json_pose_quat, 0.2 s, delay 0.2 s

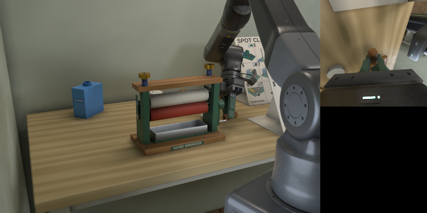R 472 -261 863, -36 44 -82, -84 23 50, 20. Base. Camera -160 549 1230, 74 -60 -32, -63 -78 0
{"arm": {"position": [0.472, -0.261, 0.863], "rotation": [0.024, 0.543, -0.784, -0.299], "gripper": 0.020}, "base": [0.000, 0.000, 0.000]}

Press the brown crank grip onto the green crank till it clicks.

{"arm": {"position": [0.453, -0.260, 0.861], "rotation": [-0.012, 0.529, -0.782, -0.329], "gripper": 0.000}}
